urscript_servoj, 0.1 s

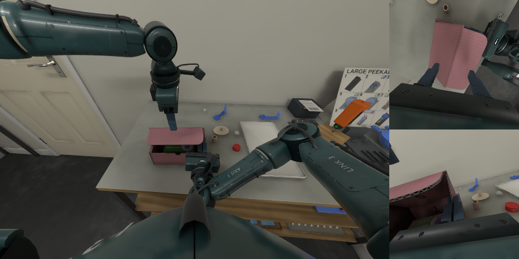R joints 73 12 -121 116 -22 -115 117, 450 -29 108, 100 -4 1, -4 -100 -6, 2. L joints 120 25 -107 101 111 -80 -17, 442 66 226, 9 -2 -100, -99 -6 -9, 70. Torso joints 330. Base. Head 0 43. Camera 112 0 484, 73 0 -68, 0 -100 0
servoj([1.2728, 0.2145, -2.1093, 2.0198, -0.3851, -2.0074, 2.0372]) # right
rq_move(250) # right
servoj([2.0865, 0.4417, -1.8606, 1.7542, 1.9440, -1.3948, -0.2881]) # left
rq_move(94) # left
set_torso([0.330])
set_base([0.000, 0.000, 0.0000])
set_head([-0.0007, 0.7514])

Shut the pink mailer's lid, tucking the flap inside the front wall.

servoj([1.2689, 0.2163, -2.1059, 2.0185, -0.3770, -2.0004, 2.0402]) # right
rq_move(255) # right
servoj([2.0289, 0.3774, -1.8617, 1.6698, 1.9725, -1.4166, -0.3721]) # left
set_torso([0.332])
set_base([0.000, 0.000, 0.0003])
set_head([0.0015, 0.7510])
